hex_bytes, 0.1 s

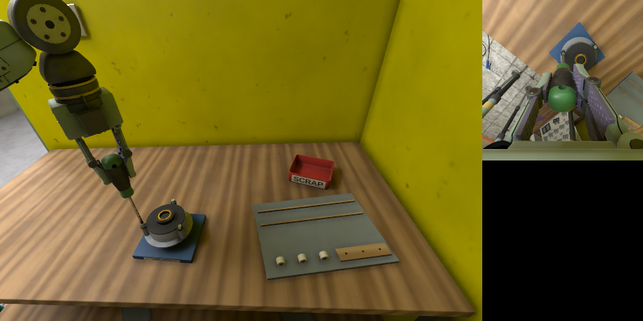R -259 262 352, 0 100 1, 76 0 64, 31. Base. Camera 511, -3 58 81, 100 6 0

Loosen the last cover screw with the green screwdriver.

7F880B8007FB7F7531D1D800800800
